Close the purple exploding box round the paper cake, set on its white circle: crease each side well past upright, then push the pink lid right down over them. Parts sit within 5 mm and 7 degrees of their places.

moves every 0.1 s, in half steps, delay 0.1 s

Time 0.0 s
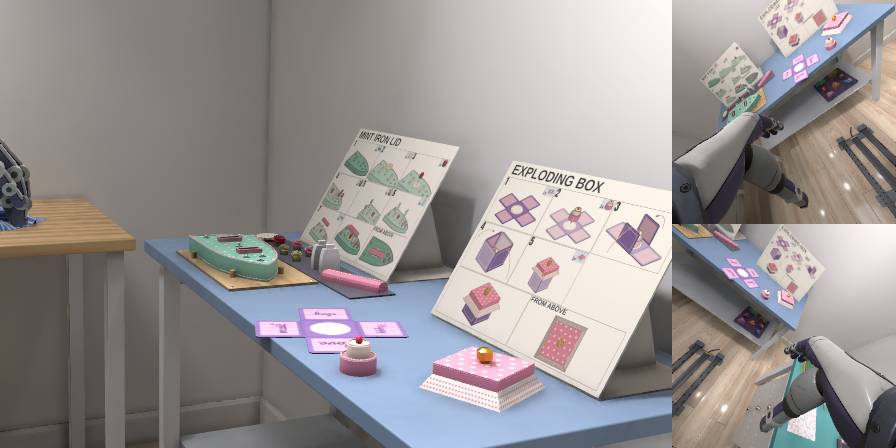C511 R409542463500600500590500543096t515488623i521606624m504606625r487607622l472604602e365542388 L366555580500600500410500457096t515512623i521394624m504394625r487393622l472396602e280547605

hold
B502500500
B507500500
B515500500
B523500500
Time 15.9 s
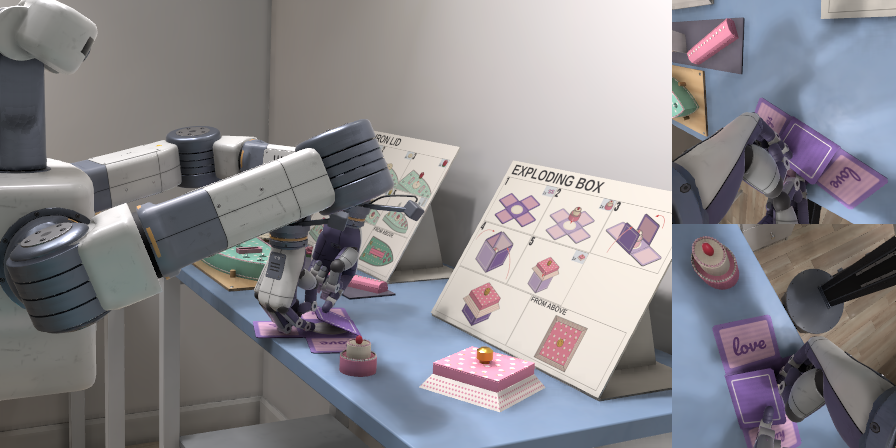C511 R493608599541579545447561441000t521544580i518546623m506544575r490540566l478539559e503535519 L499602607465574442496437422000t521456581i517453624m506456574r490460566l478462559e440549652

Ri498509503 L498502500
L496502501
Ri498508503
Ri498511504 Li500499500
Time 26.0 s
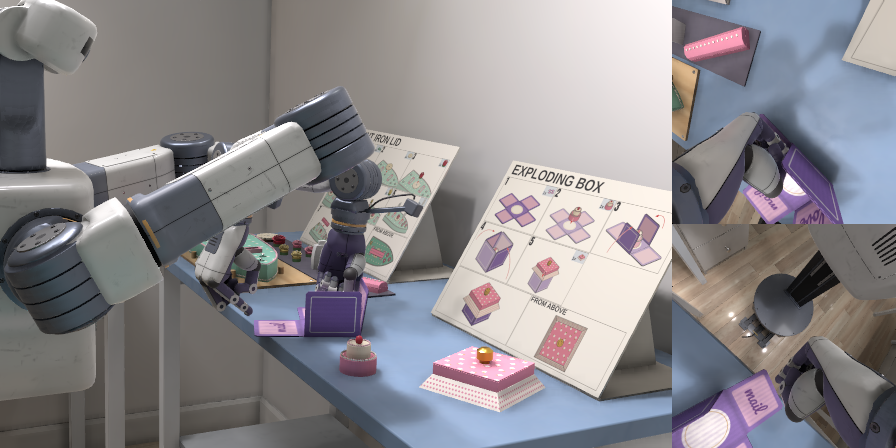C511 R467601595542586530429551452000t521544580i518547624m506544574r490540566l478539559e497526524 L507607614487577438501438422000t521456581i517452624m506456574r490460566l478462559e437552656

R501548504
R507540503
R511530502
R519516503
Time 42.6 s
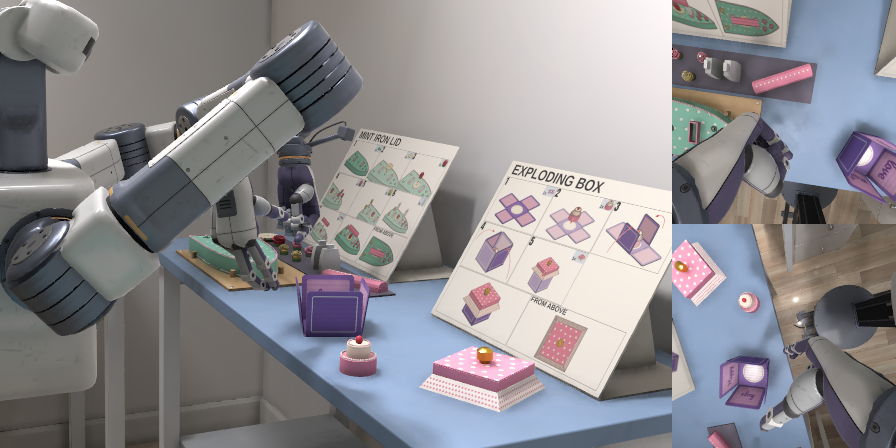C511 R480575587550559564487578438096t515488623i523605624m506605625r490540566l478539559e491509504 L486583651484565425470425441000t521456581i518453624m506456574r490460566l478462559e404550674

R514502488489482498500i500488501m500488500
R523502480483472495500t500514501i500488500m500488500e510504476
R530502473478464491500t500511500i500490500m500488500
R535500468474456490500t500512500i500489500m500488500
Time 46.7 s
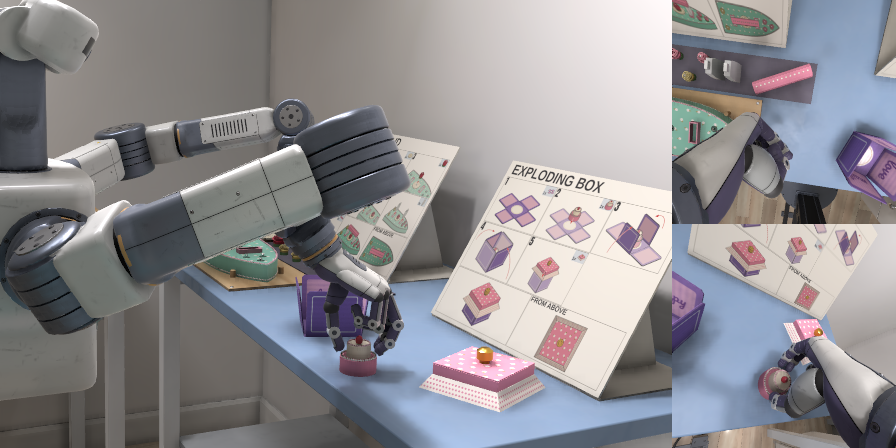C511 R511600556500600500600500502039t515521624i523575625m506575625r490540565l479539559e504529478 L486583651484565425470425441000t521456581i518453624m506456574r490460566l478462559e404550674

Rt500503500i500495500m500495500r500500501
Rt500503500i500495500m500495500
hold
Rt500499500i501500500m501500500
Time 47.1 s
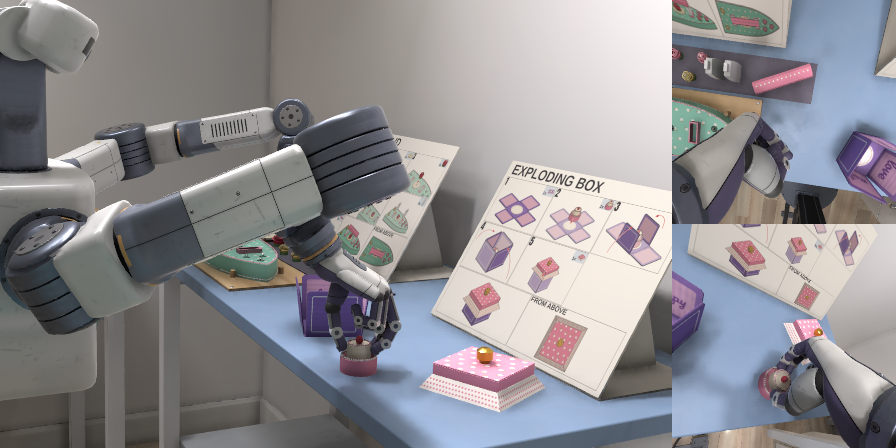C511 R511600556500600500600500502030t515523624i523568625m506569625r490540566l479539560e504529478 L486583651484565425470425441000t521456581i518453624m506456574r490460566l478462559e404550674

Rt500504499i500500499m500499499r500500499l500500499
R500496500t500507499i500499499m500498499r500500497l500500497
R500484502i499497499
R500468502m500497499r500500497
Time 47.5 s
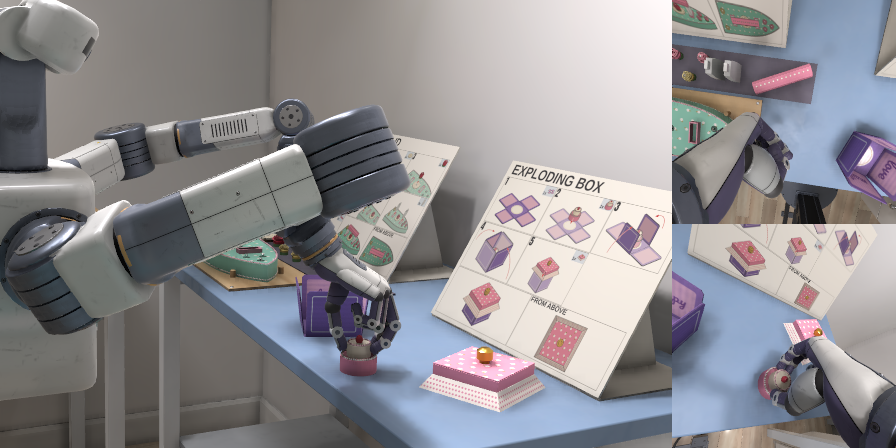C511 R511600556500600500600500502029t515525624i524568625m506569625r490540564l479539558e504528477 L486583651484565425470425441000t521456581i518453624m506456574r490460566l478462559e404550674

R500444502i500496500m500496499r500500497l501501498e484472488
R501426504500498500500r500500497l501501498e479464485
R496416515500486500500t500506499m500496499r500500497l500501498
R492420528500474500500r500500497l500500498
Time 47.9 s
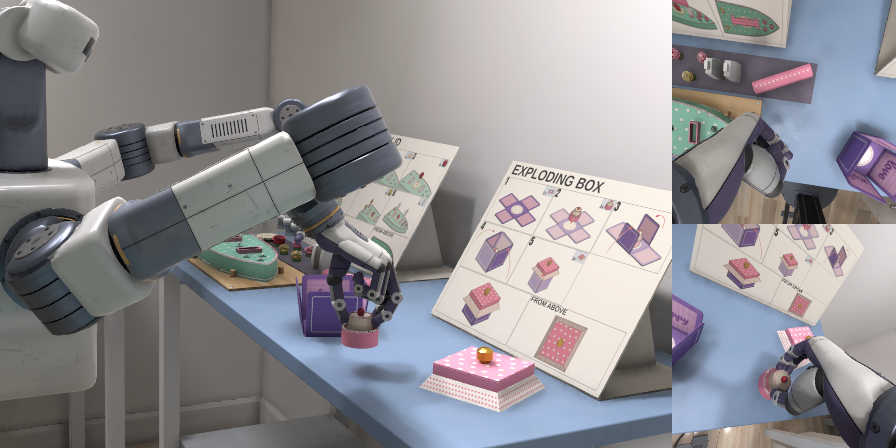C511 R511588557500600500600500503028t515524624i524567625m506568625r490540561l479540555e501524476 L486583651484564425470425441000t521456581i518453624m506456574r490460566l478462559e404550674

R490436548500466500500
R487454565500462500500r500501498l500501498
R485472578500462500500
R483482582500460500500
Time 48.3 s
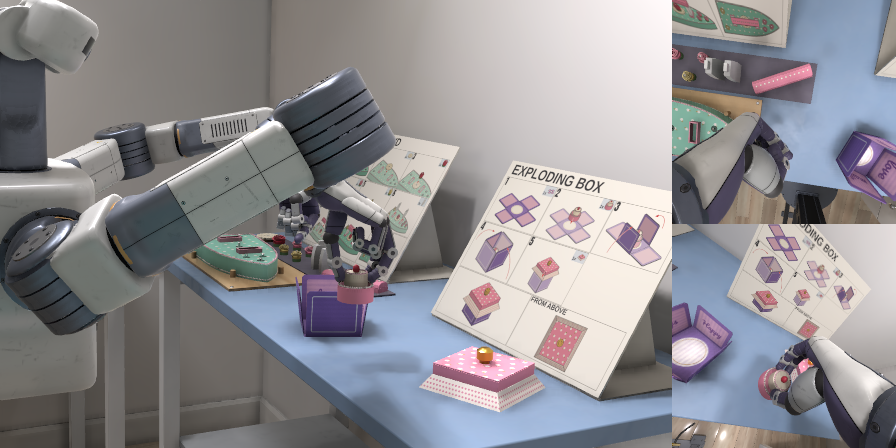C511 R509576567500600500596500526028t515524624i524567625m506568625r490540558l479541553e499520477 L486583651484565425470425441000t521456581i518453624m506456574r490460566l478462559e404550674

R483490582502462500500r499501499e504498550
R482494584502460500500
R482498584502462500500
R484500584500460500500
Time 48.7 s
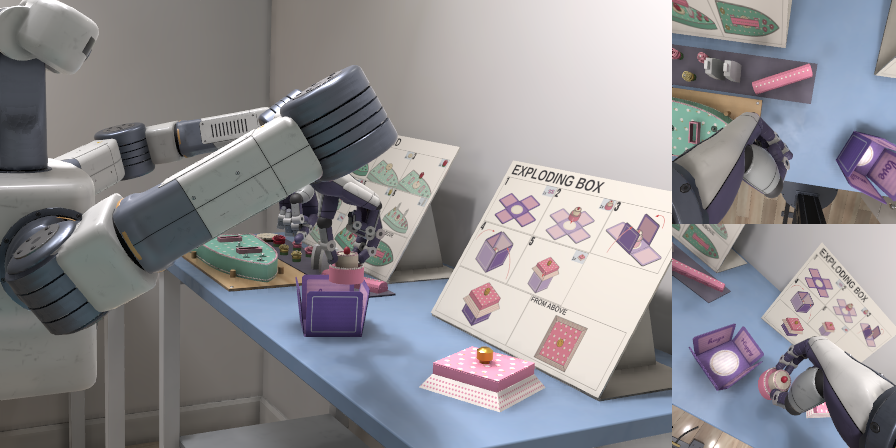C511 R506574583500600499586500551028t515524624i524567625m506568625r490541557l478541552e500520487 L486583651484565425470425441000t521456581i518453624m506456574r490460566l478462559e404550674

R484500584502460500500
R483504580502462500500
R485510567502468500500
R490516550500474500500
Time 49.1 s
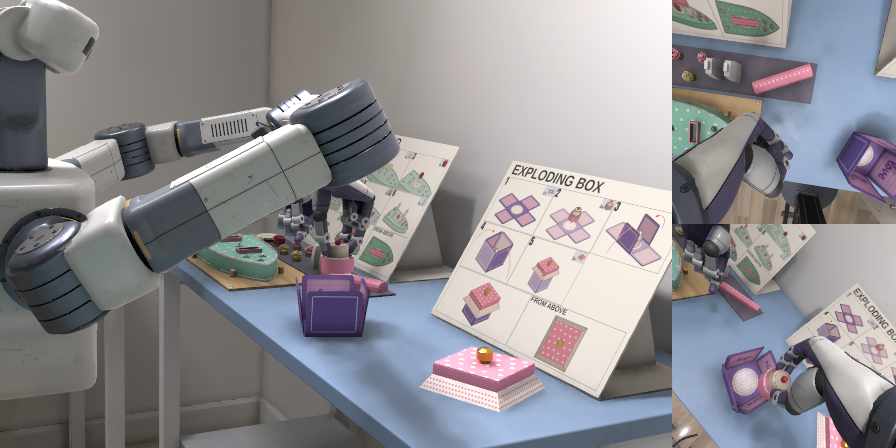C511 R503575600500600500570500572028t515524624i524567625m506568625r490541557l478541552e502523499 L486583651484565425470425441000t521456581i518453624m506456574r490460566l478462559e404550674

R494518527500482500500
R498518511502488500500
R498512500502494500500
R500506498t501507499i499497499r500501500
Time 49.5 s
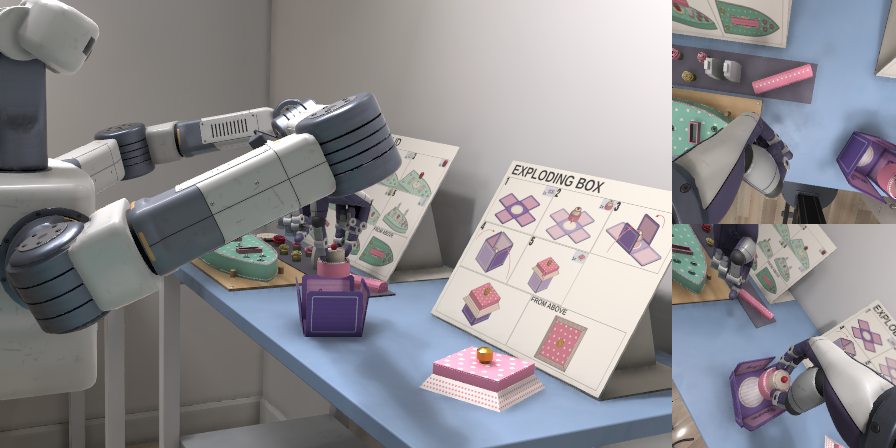C511 R502578605500600500561500580028t515524624i524567625m506568625r490541557l478541552e504527504 L486583651484565425470425441000t521456581i518453624m506456574r490460566l478462559e404550674

hold
hold
R500518500
R500540500e505510503
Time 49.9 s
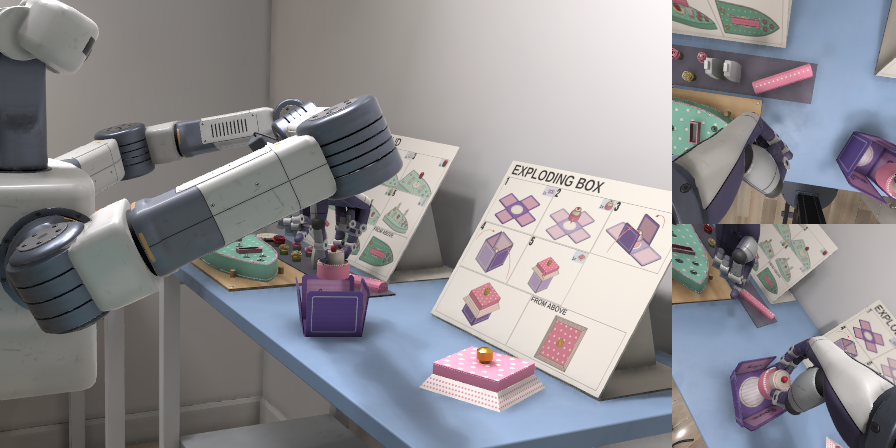C511 R502579605500600500560500580028t516525624i524567625m506568625r490542558l478541552e504527503 L486583651484565425470425441000t521456581i518453624m506456574r490460566l478462559e404550674

R500562500e509520505
R500572500500498500500e511526506
R500570500
R498560500
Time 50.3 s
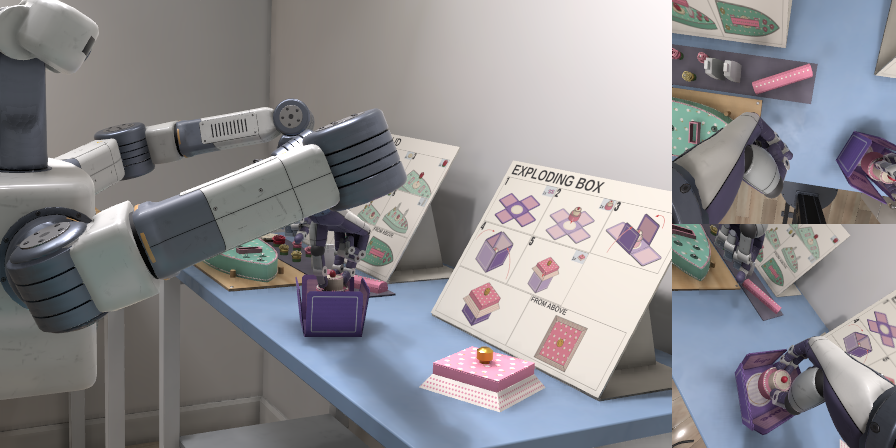C511 R502593605500600500560500580028t516525624i524567625m506568625r490542558l478541552e506532504 L486583651484565425470425441000t521456581i518453624m506456574r490460566l478462559e404550674

R498544500
R498530500
R500518500
R500512500t501505499i500498500m500498500
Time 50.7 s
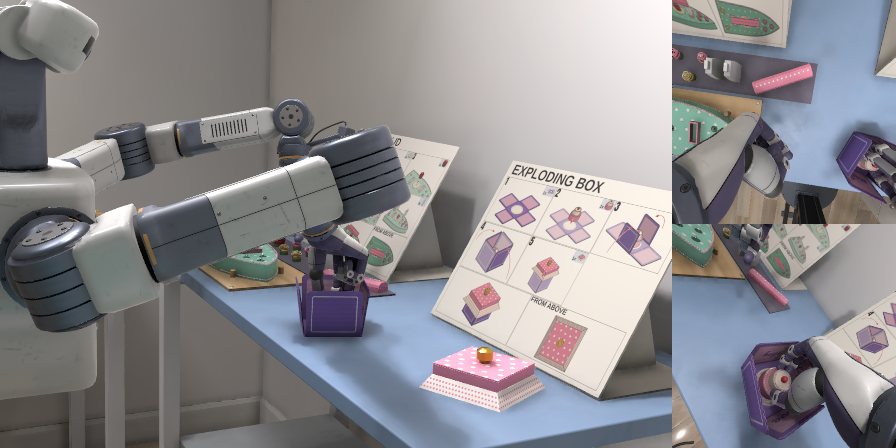C511 R501599605500600500560500580028t516525624i524567625m506568625r490542558l478541552e507535505 L486583651484565425470425441000t521456581i518453624m506456574r490460566l478462559e404550674

Rt500502500i500499500m500499500
Rt500499500i500501500m500501500
Rt500496500i500503500m500503500
Rt500495500i500505500m500505500
Rt500495500i500506500m500505500r500498503l500498502
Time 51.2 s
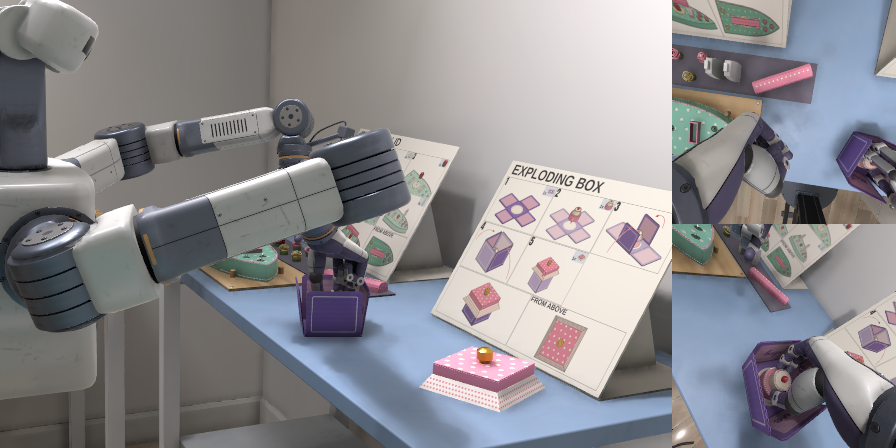C511 R501600605500600500560500580031t516523625i524568625m506570625r490542558l478541552e507536506 L486583651484565425470425441000t521456581i518453624m506456574r490460566l478462559e404550674

R500500500t500498500r500497504l501498503
Rr500499506l501498503
Rl501500505
Rr500501503l500501503
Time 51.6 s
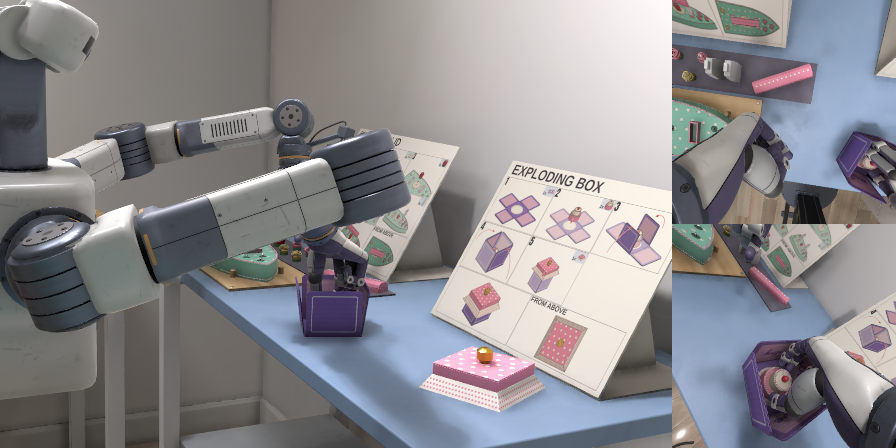C511 R501600605500600500560500580040t515519624i524574625m506574625r490540561l479539555e507536506 L486583651484565425470425441000t521456581i518453624m506456574r490460566l478462559e404550674

Rr500500502l500500503
Rr500500502
hold
Rr500500501
R500492500t500501500i500499500m500499500
R500480500
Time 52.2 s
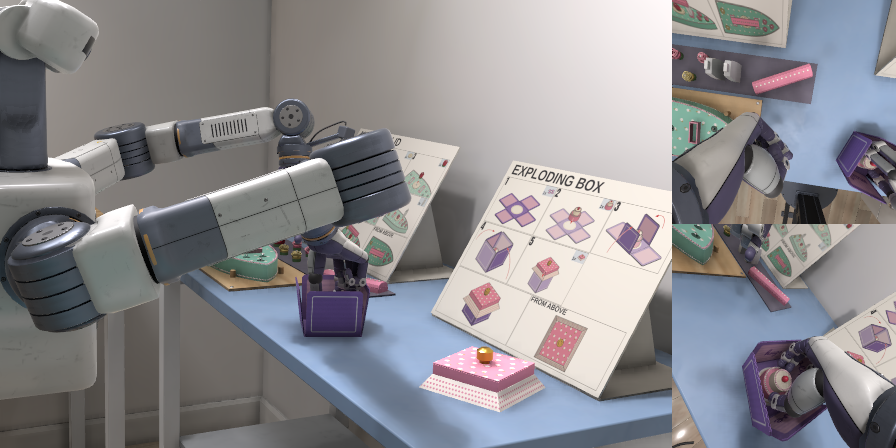C511 R501600605500600500560500580040t515519624i524574625m506575625r490540566l479539559e507536506 L486583651484565425470425441000t521456581i518453624m506456574r490460566l478462559e404550674

R502458500
R502436498
R514420486
R531418464
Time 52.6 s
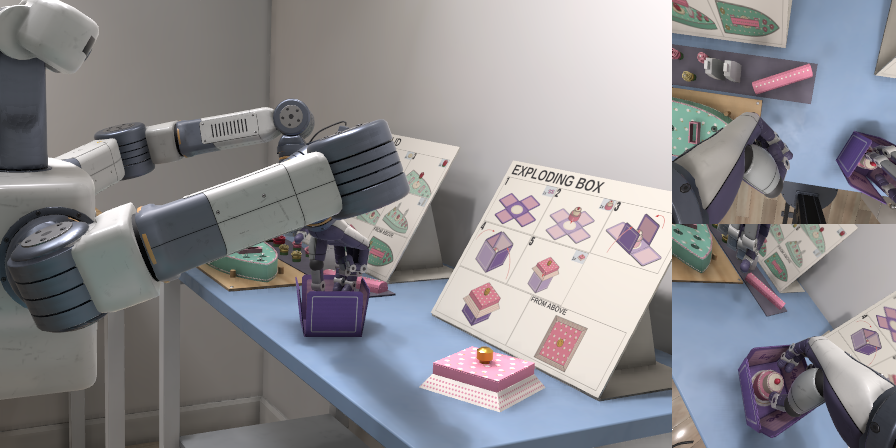C511 R502593605500600500560500580038t516520624i524573625m506574625r490540566l479539559e506533504 L486583651484564425470425441000t521456581i518453624m506456574r490460566l478462559e404550674

R549430441500504502500
R563450427500508502500e497488421
R568470420500518500500
R566484420500530500500
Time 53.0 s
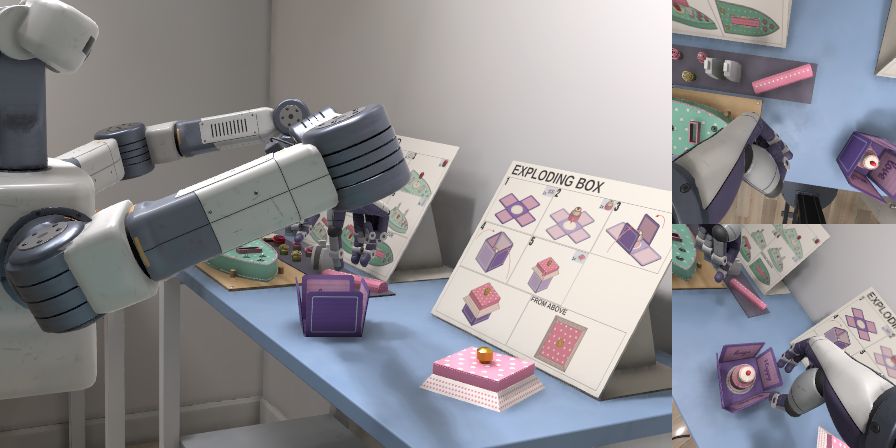C511 R512578593500600500563500578038t516520624i524573625m506574625r490540566l479539559e505528488 L486583651484565425470425441000t521456581i518453624m506456574r490460566l478462559e404550674

R566490422500538500500
R566496422498542500500
R566498422498542500500
R564498424498540498500
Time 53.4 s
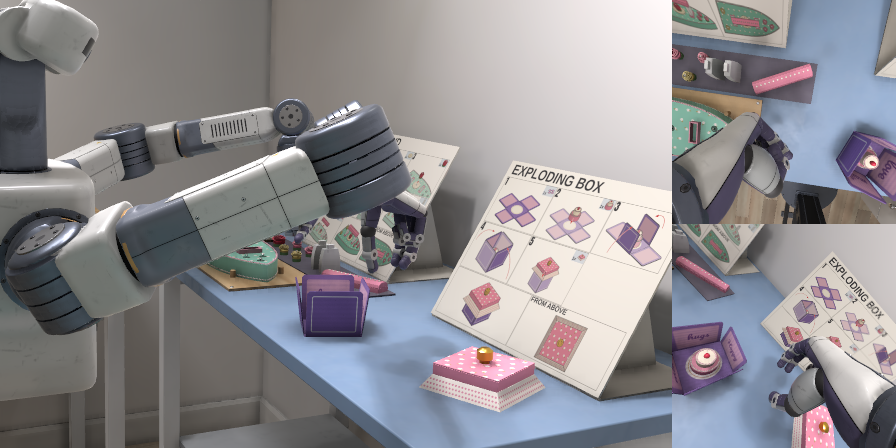C511 R523577579499600501578500562038t516520624i524573625m506574625r490540566l479539559e504529479 L486583651484564425470425441000t521456581i518453624m506456574r490460566l478462559e404550674

R566500424500542498500e491498457
R566502424500542500500e489498461
R566504422500542500500
R564508422498540500500
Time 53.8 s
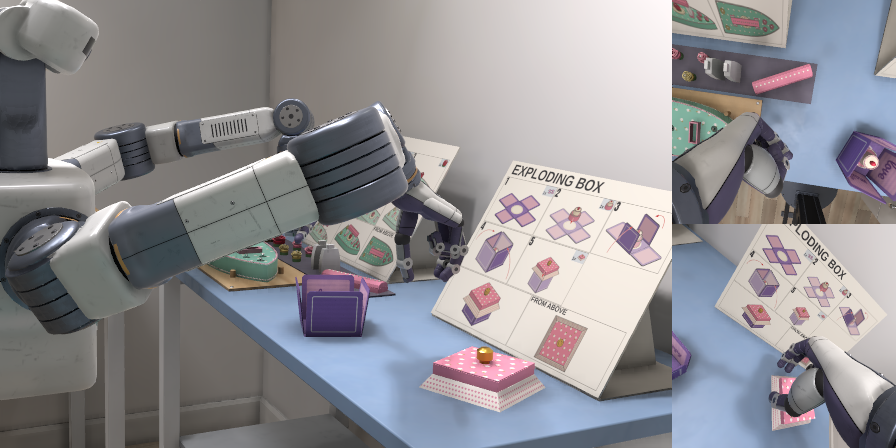C511 R536576564500600501593500537038t516520624i524573625m506574625r490540566l479539559e503529471 L486583651484564425470425441000t521456581i518453624m506456574r490460566l478462559e404550674

R564512424498540500500
R562522425498542500500
R551534439500538500500
R532546462500532498500
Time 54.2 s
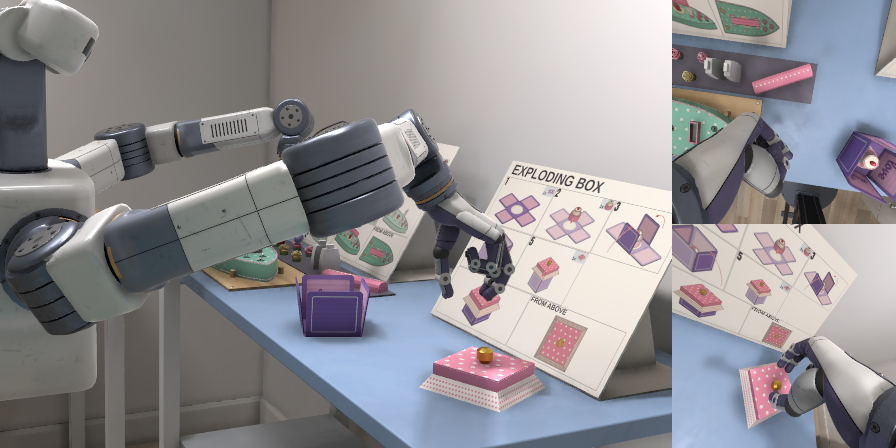C511 R550580547499600500600501506038t516520624i524573625m506574625r490540566l479539559e502532464 L486583651484565425470425441000t521456581i518453624m506456574r490460566l478462559e404550674

R515546483500524498500
R506538497498516498500
R500524500498510500500
hold
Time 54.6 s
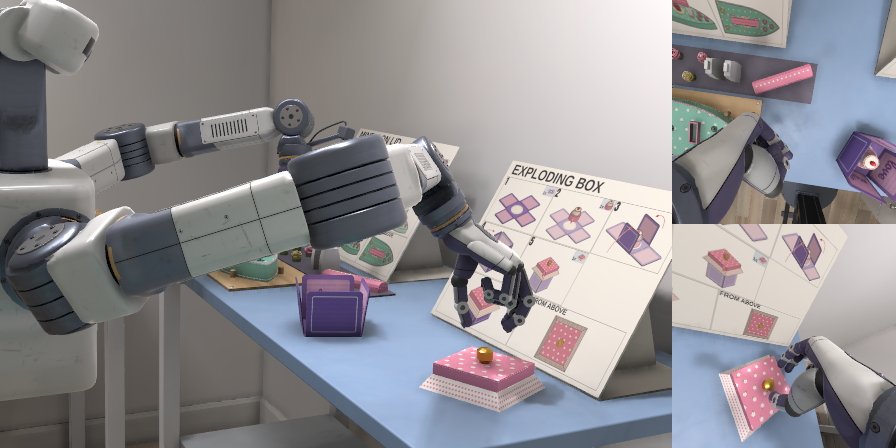C511 R553587543500600500600500492038t516520624i524573625m506574625r490540566l479539559e503534465 L486583651484565425470425441000t521456581i518453624m506456574r490460566l478462559e404550674

hold
R500500500
hold
R500502500i500499500m500499500
R500516500t500506499i500497500m500497499e500500500
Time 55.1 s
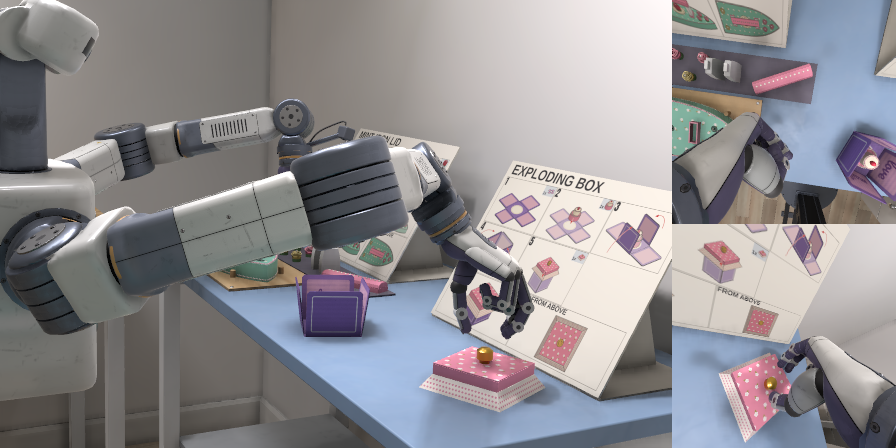C511 R553589543500600500600500490038t516520624i524573625m506574625r490540566l479539559e503535466 L486583651484565425470425441000t521456581i518453624m506456574r490460566l478462559e404550674

R502532502t499504500i500497500m500496500e504506501
R502540502t500507499i500497499m500496499r500500499e504508501
R500536502t500499500i500499500m500501500r500500501e504510499
R500526500t500506499i500496499m500497499r500500499l500500499
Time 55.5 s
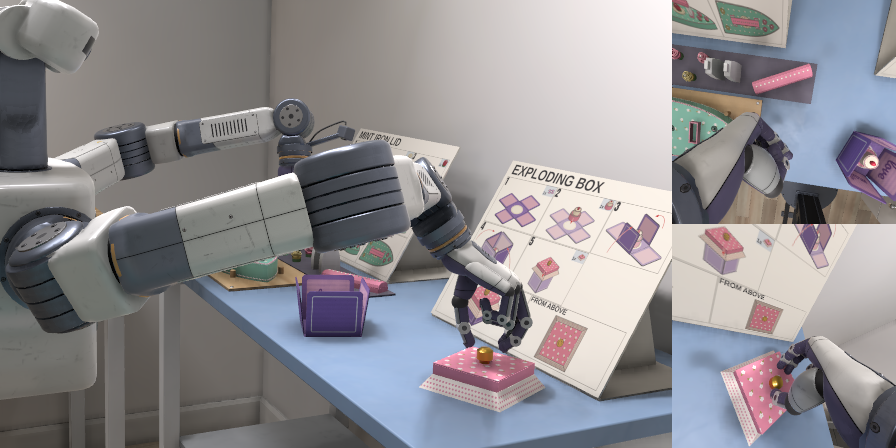C511 R553595543500600500600500490029t515526624i524570625m506569625r490540566l479539559e504535466 L486583651484565425470425441000t521456581i518453624m506456574r490460566l478462559e404550674

R500516500t500498501i500500501m500500501r500500501l500500501
hold
hold
hold
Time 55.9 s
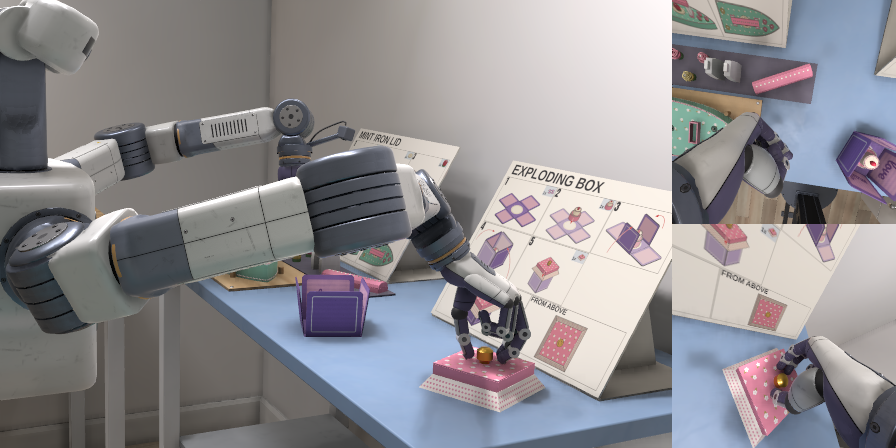C511 R553597543500600500600500490030t515524625i524570626m506570626r490540566l478539560e504537466 L486583651484565425470425441000t521456581i518453624m506456574r490460566l478462559e404550674

Rt500506500i500489500m500489500
hold
Ri500493499m500494499
Ri500496499m500498499
Rt500508498i499496499m500496498r500500499l501500499
Rt501515495i499492498m499492497r500500497l501500497
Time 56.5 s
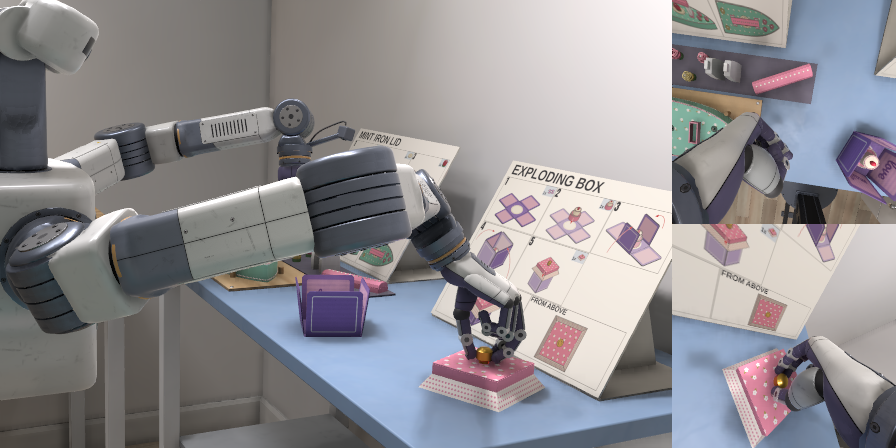C511 R553597543500600500600500490017t515529625i524560625m507562625r490540566l478539560e504537466 L486583651484565425470425441000t521456581i518453624m506456574r490460566l478462559e404550674

Rt501518494i498491497m499491496
Rt501513496i499493498m499492497r500500497l501500497
R500492500t501513496m500491497r500500497l501500497
R500478500i499493498r500500497
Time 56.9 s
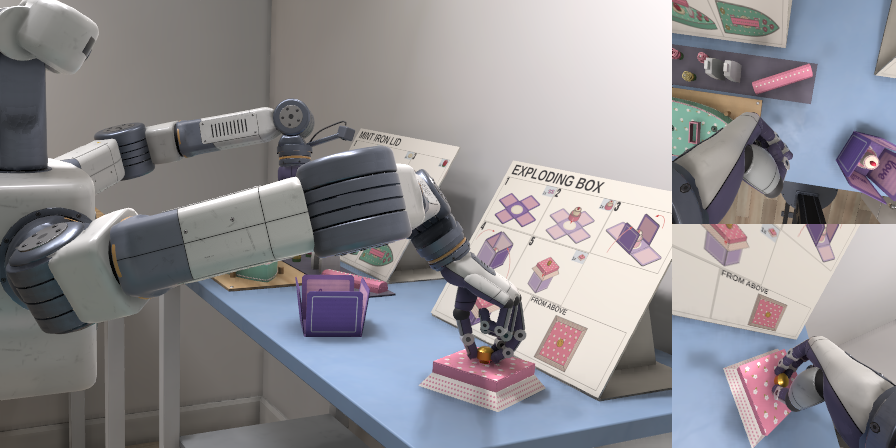C511 R553597543500600500600500490014t515531624i524558625m506561625r490540563l479539557e504537466 L486583651484565425470425441000t521456581i518453624m506456574r490460566l478462559e404550674

R500456502m500492497r500500497l500500498
R500434502t501514496r500500497l500500498
R492416512500494500500
R478408526500486500500r500501497l500501498
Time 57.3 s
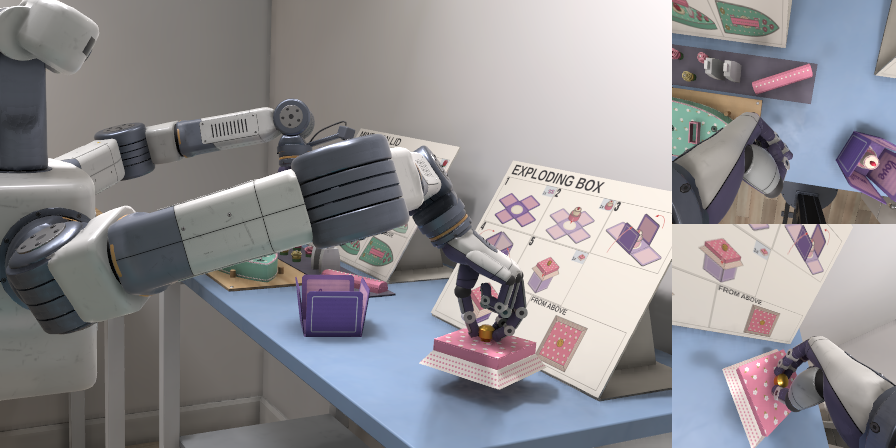C511 R553588544500600500600500490014t515530624i524558625m506560626r490540560l479539554e503534466 L486583651484565425470425441000t521456581i518453624m506456574r490460566l478462559e404550674

R461418545500478500500
R444438564500474500500
R434462578500472500500e496470539
R429478585500470500500r499501499l500501499e497472545
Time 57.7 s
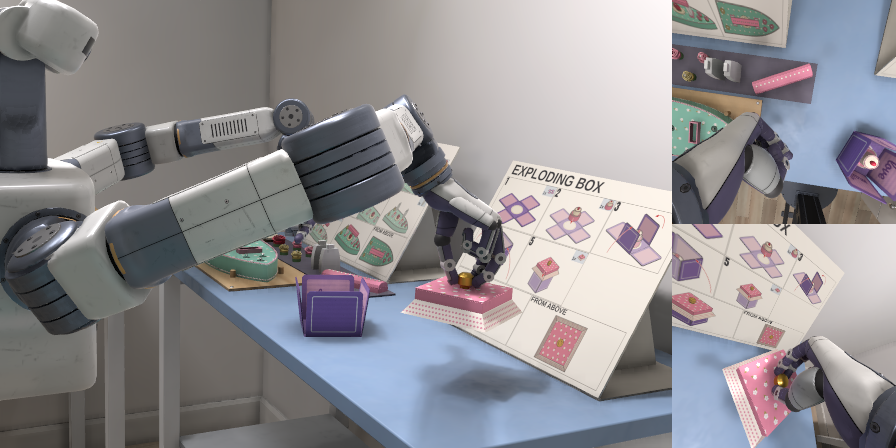C511 R545573553500600500600500505014t515530624i524558625m506560626r490541557l479540552e502528469 L486583651484565425470425441000t521456581i518453624m506456574r490460566l478462559e404550674

R427488587500470500500
R425494585500470500500
R427498585500470500500r500501499l500501499
R427502585500470502500
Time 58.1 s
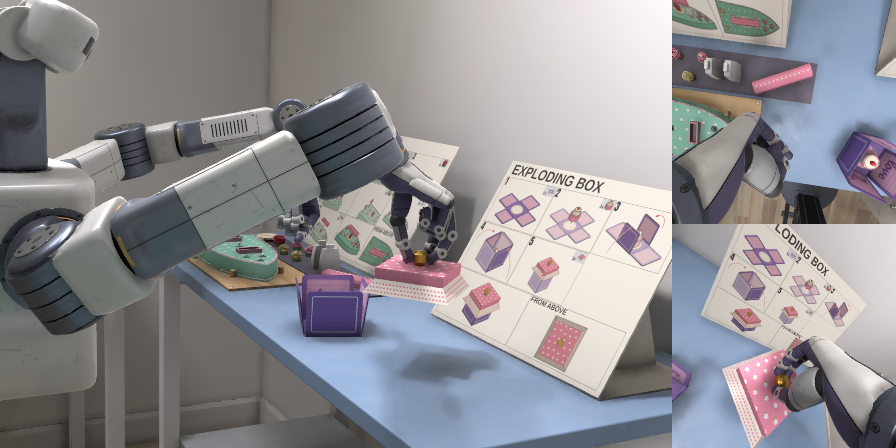C511 R530571571500600499597500526014t515530624i524558625m506560626r490542557l478541551e502523479 L486583651484565425470425441000t521456581i518453624m506456574r490460566l478462559e404550674

R427504587500470502500
R427504587502470500500
R427504585502470500500e495492566
R425504585502470500500e491492568
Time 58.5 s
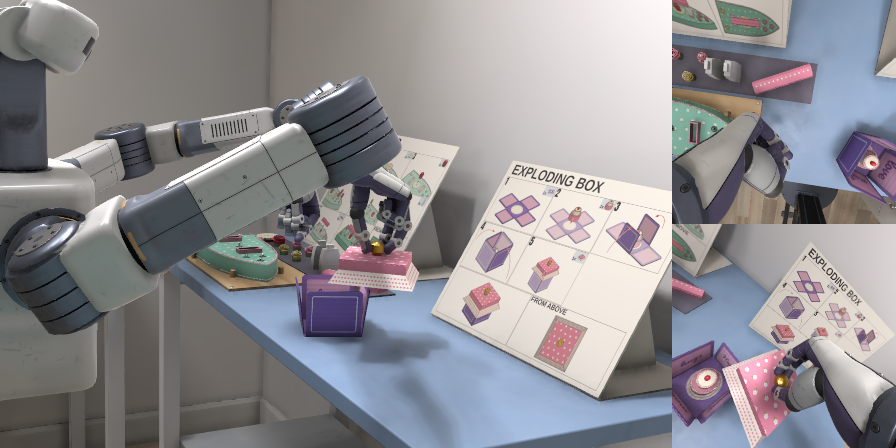C511 R516571588500600500589500545014t515530624i524558625m506560626r490542556l478542551e502522492 L486583651484565425470425441000t521456581i518453624m506456574r490460566l478462559e404550674

R432506578500472502500t501515496r500501500e490496564
R444508566500476502500t501514496
R461512545500482500500
R480518526502488500500
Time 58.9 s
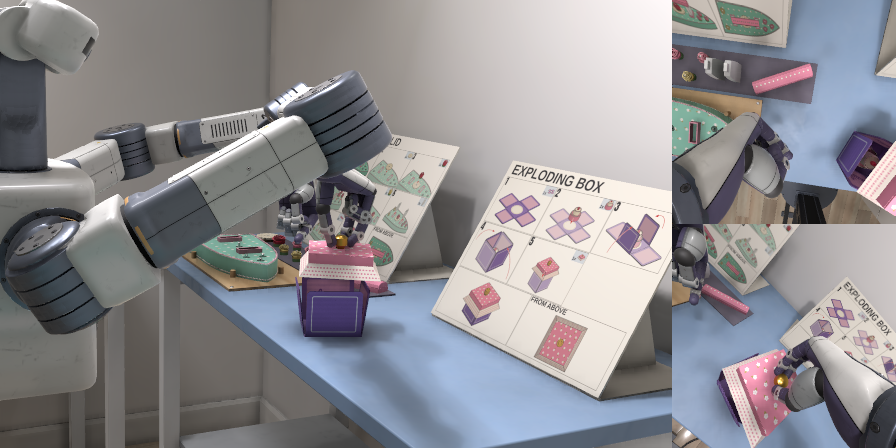C511 R503573603500600499580501561014t515530624i524558625m506560626r490543556l478542551e500521505 L486583651484564425470425441000t521456581i518453624m506456574r490460566l478462559e404550674

R490516512
hold
R500502500500498500500
hold
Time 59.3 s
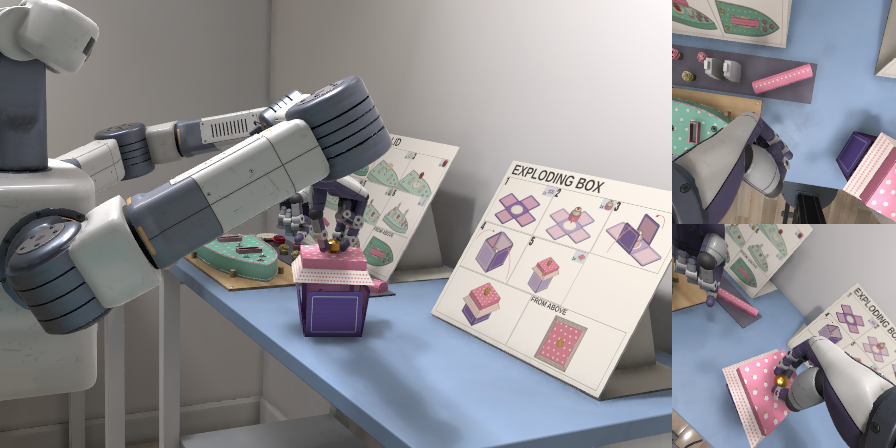C511 R501575605500600500577500564014t515530624i524558625m506560626r490543556l478542551e501523507 L486583651484565425470425441000t521456581i518453624m506456574r490460566l478462559e404550674

R500500498500500500500
hold
R500500500
hold
R502506502500498500500
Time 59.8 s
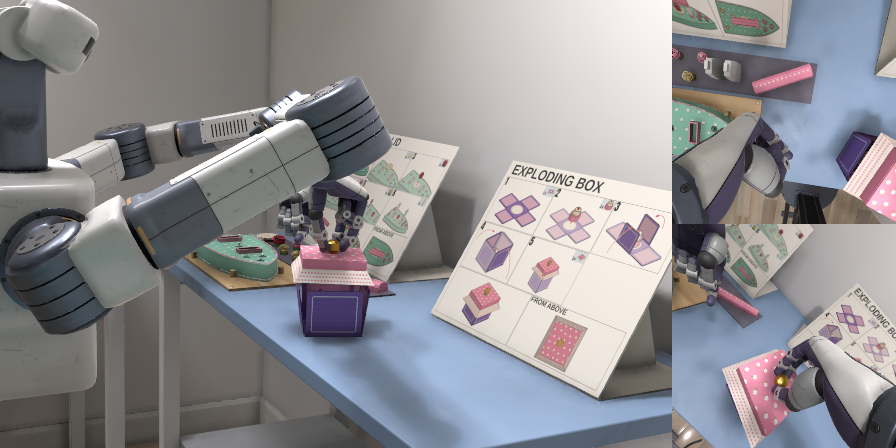C511 R501575605500600500577500564014t515530624i524558625m506560626r490543556l478542551e501523507 L486583651484565425470425441000t521456581i518453624m506456574r490460566l478462559e404550674

R502512502500496500500
R500520502
R500524500
R498530498
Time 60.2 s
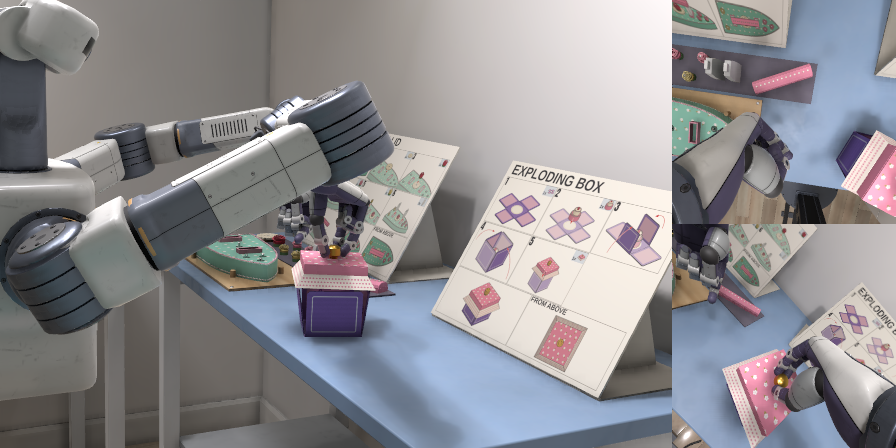C511 R502578605500600500576500565014t515530624i524558625m506560626r490543556l478542551e501524507 L486583651484565425470425441000t521456581i518453624m506456574r490460566l478462559e404550674

R500534498
R500532498i498493497
R500530498
R500522498
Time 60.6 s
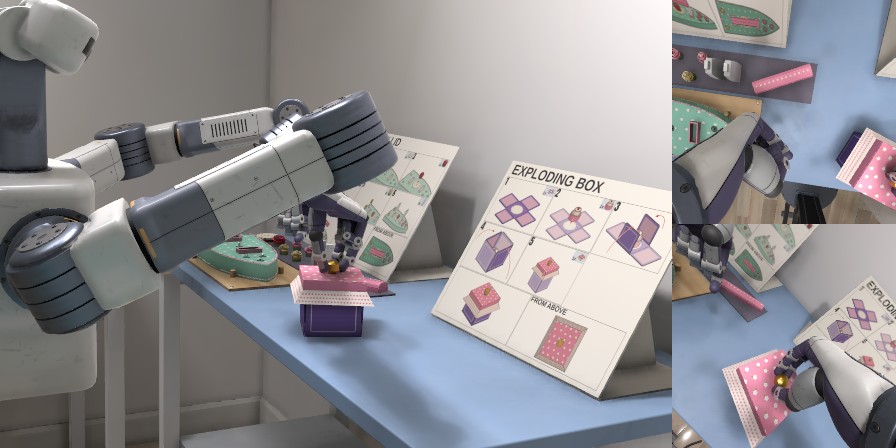C511 R501584605500600500576500565014t515530624i524558625m506560626r490543556l478542551e503526508 L486583651484565425470425441000t521456581i518453624m506456574r490460566l478462559e404550674

R500518498
R500512500
R500508500
R500508500
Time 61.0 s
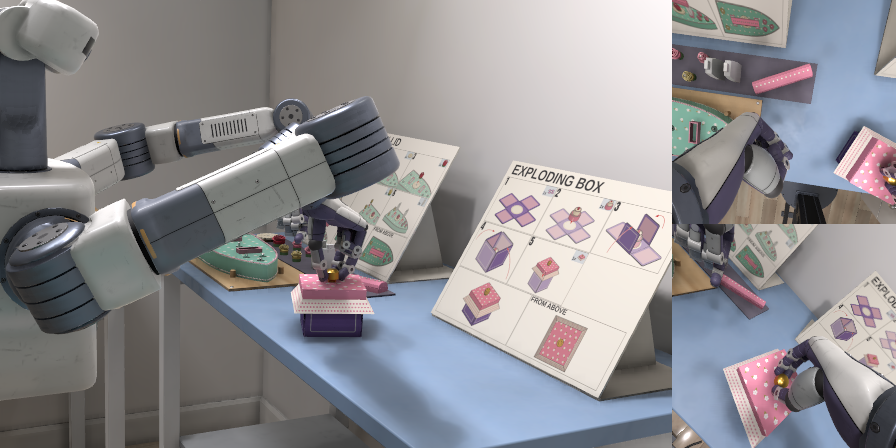C511 R501587605500600500576500565014t515530624i524558625m506560625r490543556l478542551e503528508 L486583651484565425470425441000t521456581i518453624m506456574r490460566l478462559e404550674

Rt501517495i498492497m500492497
Rt501519494i498491497m500491497
Rt501520493i498490496m500490496
hold
R500504500t500510497i499495498m500495498
R500502500t500500501i500501500m499500500
R500490500t500498500i500502500m500502500
R500476500t500496500i500504500m500504500
R499450494t500492499i500511500m500510499r500499502l500499501
